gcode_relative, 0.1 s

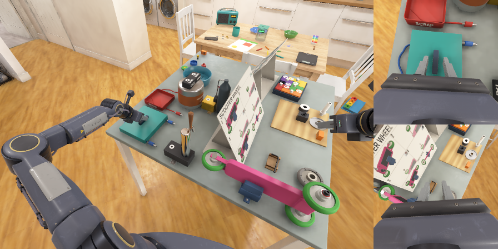R 515 -325 322, 62 15 -77, 24 -97 0, 30. L 655 392 67, 60 -18 -78, -30 -95 0, 37. Base. Head 13 47. Camera 51 18 733, 66 15 -73, 22 -98 0

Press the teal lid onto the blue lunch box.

G4 P0
